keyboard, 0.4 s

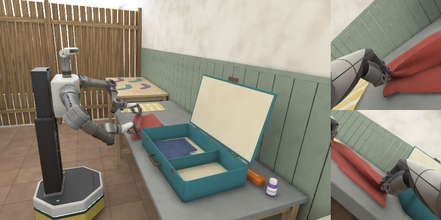R -181 645 1436, 55 74 38, 62 -67 41, 0, tips 17 42 134, 26 55 136, 3 54 135, -11 51 132. L -209 647 1876, 51 84 18, -79 54 -28, 0, tips 17 -40 134, 27 -56 136, 6 -57 137, -11 -51 132. Base. Camera 685, 1 30 95, 100 -5 0

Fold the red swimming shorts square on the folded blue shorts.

R> d2 w1 z17 thumb -9 -56 26 index 9 45 16 middle 0 32 9 ring 0 22 0 L> d1 r1 z16 thumb -9 55 25 index 9 -43 15 middle 2 -30 8 ring 0 -23 1
